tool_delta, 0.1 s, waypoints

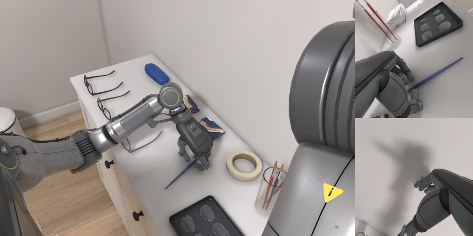R 283 41 422, 12 99 10, 83 -16 53, 114, tips 18 -13 147, 25 124 148, 5 125 149, -15 125 145, -33 123 122. L 55 780 632, 0 100 1, -74 0 67, 12, tips 21 -35 128, 21 -77 130, 8 -52 88, -12 -48 78, -26 -46 71. Camera 783, 0 67 74, 100 0 0

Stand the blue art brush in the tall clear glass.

R500500500501500500500 L500500508500500500499t499499500i500500500m500500499r500500499l501500499
